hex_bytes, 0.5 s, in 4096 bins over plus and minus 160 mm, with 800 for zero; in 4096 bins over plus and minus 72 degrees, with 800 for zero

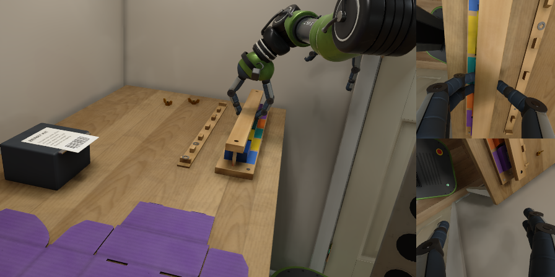R 382 212 1090, -33 91 24, -74 -41 54, 126, tips 0 -75 146, 12 74 147, -12 74 147. L 135 301 916, -2 100 0, -98 -1 22, 32, tips 0 25 145, 12 -24 146, -12 -24 146. Base. Camera 373, 4 39 92, 100 -9 0

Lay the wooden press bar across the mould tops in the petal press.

8008008008008008000008008008008008008008008008008047FB88F800800800DCA800800800800800800800800800800800800
